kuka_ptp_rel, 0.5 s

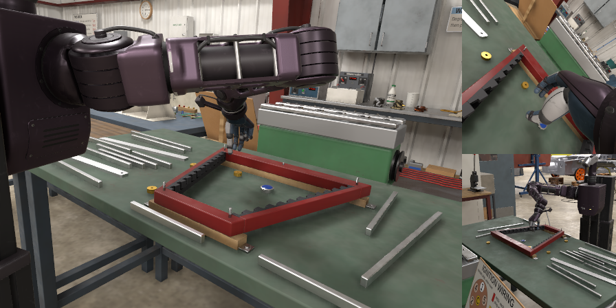R joints 109 61 -119 121 55 -60 74, 493 -217 113, 0 0 -100, 100 -3 0, 37, tips 13 15 104, 20 64 105, 6 64 105, -9 34 55, -18 33 50. Torso joints 654. Base. Camera -317 -501 335, 91 33 -27, 36 -93 7

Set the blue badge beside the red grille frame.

PTP_REL {A1 0.16, A2 -0.13, A3 0.09, A4 0.56, A5 -0.17, A6 -0.53, A7 0.51}
SET_base({forward 56.6, left -58.1, turn_left -0.49})
